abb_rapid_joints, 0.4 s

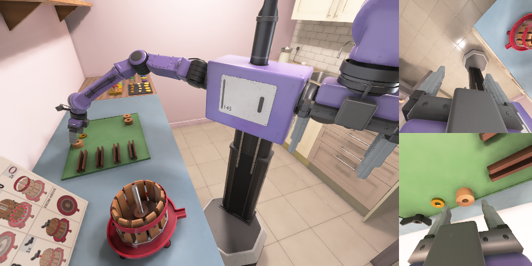R joints 125 77 18 63 -63 -48 -137, 458 -739 923, 25 -28 -93, 74 67 0, 74. L joints 152 61 60 113 -7 -130 96, 388 260 1267, 0 0 -100, 0 -100 0, 94. Torso joints 829. Base. Camera 710 216 1468, -68 -48 -56, -59 81 2
T_ROB_R: MoveAbsJ [125.3,76.6,17.6,62.9,-63.1,-48.4,-137.3], vmax, fine, tool0;
T_ROB_R: g_MoveTo 73.6;
T_ROB_L: MoveAbsJ [152.2,60.8,60.1,113.4,-7.5,-129.7,95.9], vmax, fine, tool0;
T_ROB_L: g_MoveTo 94.0;
Set_torso [828.7];
Set_base [0.0,0.0,0.0];

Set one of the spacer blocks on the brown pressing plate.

T_ROB_R: MoveAbsJ [111.0,72.2,21.3,58.3,-55.4,-39.6,-143.0], vmax, fine, tool0;
T_ROB_L: MoveAbsJ [152.3,61.0,60.1,113.5,-7.4,-129.8,96.0], vmax, fine, tool0;
Set_base [0.2,0.0,0.0];
